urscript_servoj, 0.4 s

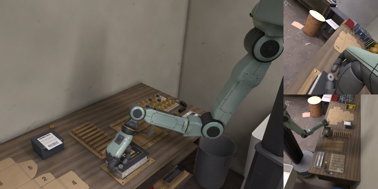R joints -54 14 91 27 -80 -48, 316 497 53, 1 0 -100, -22 97 0, 15, tips 23 33 129, 23 80 130, 8 53 89, -13 48 80. Torso joints 756. Base. Camera -426 928 899, 71 -52 -48, -57 -82 3
servoj([-0.9372, 0.2451, 1.5933, 0.4735, -1.4011, -0.8356])
rq_move(222)
set_thumb([0.023, 0.033, 0.129])
set_index([0.023, 0.080, 0.130])
set_middle([0.008, 0.053, 0.089])
set_ring([-0.013, 0.048, 0.080])
set_torso([0.756])
set_base([0.000, 0.000, 0.0000])

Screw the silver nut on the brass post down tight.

servoj([-0.9074, 0.4370, 1.3027, 0.6461, -1.6694, -1.4169])
set_thumb([0.022, 0.032, 0.128])
set_middle([0.008, 0.053, 0.090])
